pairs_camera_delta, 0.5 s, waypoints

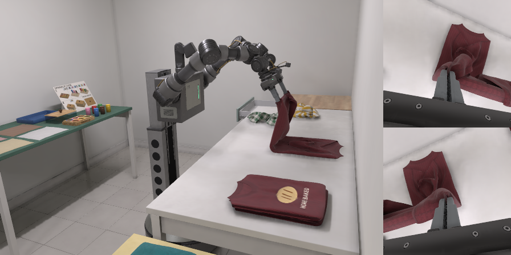R 457 -150 1695, 46 88 5, -53 32 -79, 3. L 556 -214 1896, 47 88 5, -31 21 -93, 4. Base. Camera 1495, -5 -96 -28

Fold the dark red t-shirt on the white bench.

R: position x=+0 y=+0 z=+0 rotation rx=-0.1 ry=+0.0 rz=+0.0 grip=-1 | L: position x=+0 y=+0 z=-1 rotation rx=+0.1 ry=+0.1 rz=+0.0 grip=-2 | base forward=+0 left=+0 turn_left=+0.0
